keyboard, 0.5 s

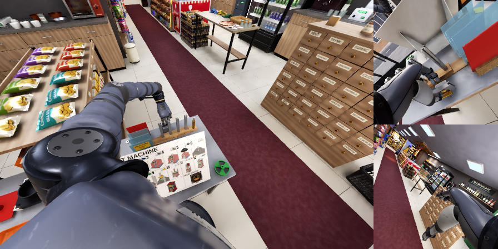R 539 260 41, 11 82 56, 15 -57 81, 96, tips 15 -12 123, 21 106 124, 4 106 125, -13 107 122, -28 104 102. L -153 650 528, 1 100 0, -41 0 91, 28, tips 15 -25 124, 23 -68 126, 6 -68 125, -10 -40 66, -21 -40 59. Base. Head 36 52. Camera 736, 0 79 61, 100 0 0

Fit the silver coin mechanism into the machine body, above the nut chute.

L> d4 f23 e3
